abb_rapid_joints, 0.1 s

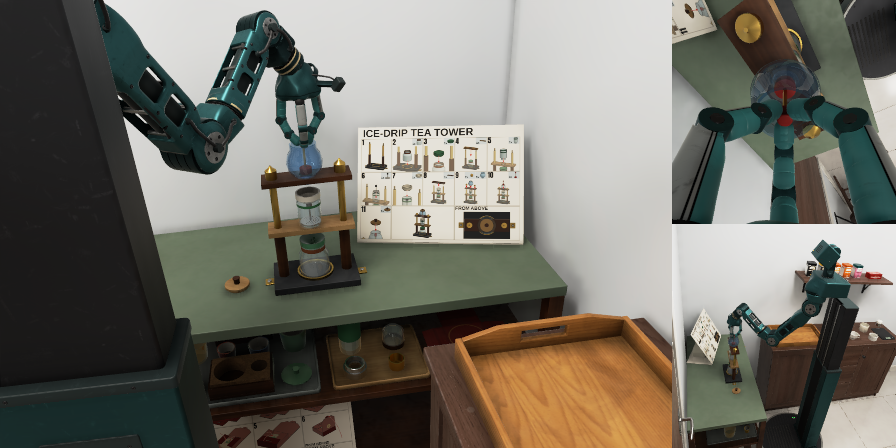R joints 32 29 101 -16 -92 -161, 471 -286 347, 0 -1 -100, -53 85 -1, 8, tips 0 -11 152, 10 6 152, -12 7 151. Torso joints 824. Base. Camera -653 -285 743, 88 -4 -47, -9 -99 -7
MoveAbsJ [32.3,28.7,101.4,-16.5,-92.3,-160.8], vmax, fine, tool0;
g_MoveTo 7.9;
Set_thumb [0.0,-10.8,151.9];
Set_index [10.4,6.0,151.7];
Set_middle [-12.1,7.0,151.3];
Set_torso [824.2];
Set_base [0.0,0.0,0.0];

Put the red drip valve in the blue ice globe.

MoveAbsJ [32.4,28.4,101.1,-16.4,-91.6,-160.7], vmax, fine, tool0;
g_MoveTo 0.0;
Set_thumb [0.0,2.9,144.8];
Set_index [-6.5,-3.9,140.6];
Set_middle [4.7,-2.9,141.2];
Set_base [0.1,0.0,0.0];
